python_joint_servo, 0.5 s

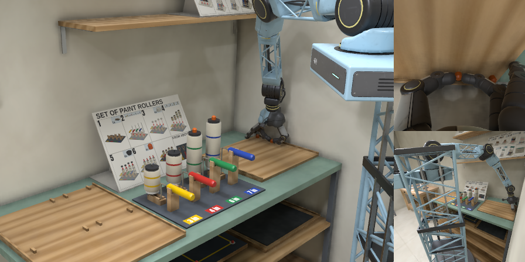R joints 67 87 -23 70 50 16 -75, 152 -809 17, -8 -27 -96, 79 -60 10, 10, tips 0 -19 156, 30 113 166, 0 14 159, -30 110 168. Torso joints 887. Base. Camera 507 1262 750, 0 -95 -32, -100 0 1
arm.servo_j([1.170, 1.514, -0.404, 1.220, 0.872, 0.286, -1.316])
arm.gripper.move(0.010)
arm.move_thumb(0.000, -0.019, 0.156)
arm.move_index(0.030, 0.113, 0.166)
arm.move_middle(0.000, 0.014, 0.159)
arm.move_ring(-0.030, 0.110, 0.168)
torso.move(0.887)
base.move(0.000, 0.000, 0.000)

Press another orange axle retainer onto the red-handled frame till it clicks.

arm.servo_j([1.124, 1.388, -0.403, 1.377, 0.915, 0.269, -1.371])
arm.gripper.move(0.000)
arm.move_thumb(0.000, -0.015, 0.155)
arm.move_index(0.030, 0.098, 0.176)
arm.move_middle(0.000, 0.007, 0.157)
arm.move_ring(-0.030, 0.098, 0.175)
